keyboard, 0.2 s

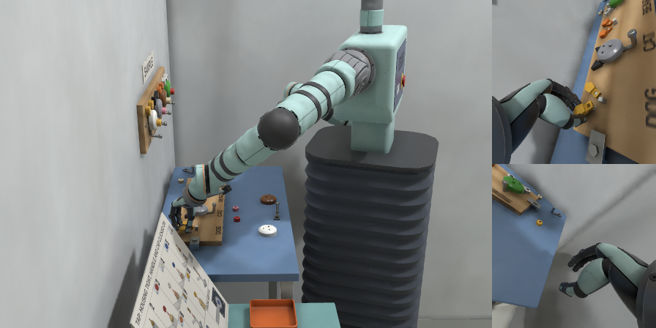R 75 704 1998, 0 100 0, -94 0 33, 31, tips 12 17 104, 20 61 105, 5 61 105. L -179 759 1449, -6 100 -1, 77 4 -64, 15, tips 13 -25 105, 20 -53 105, 5 -52 105. Base. Camera 1639, 0 37 93, 100 1 0

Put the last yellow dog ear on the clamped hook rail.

L> f3 x15
